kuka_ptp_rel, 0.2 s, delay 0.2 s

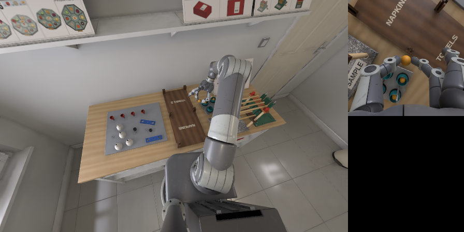R joints 21 58 5 70 -17 84 -86, 648 -126 162, -24 28 -93, 75 66 1, 23, tips 0 -24 176, 30 95 176, 0 22 178, -30 95 176. Torso joints 907. Base. Head -5 57. Camera 10 151 923, 54 -4 -84, -8 -100 0

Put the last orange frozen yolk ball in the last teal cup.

PTP_REL {A1 1.70, A2 3.47, A3 -0.52, A4 -6.25, A5 -5.34, A6 4.76, A7 -10.39}
GRIP(8.2)
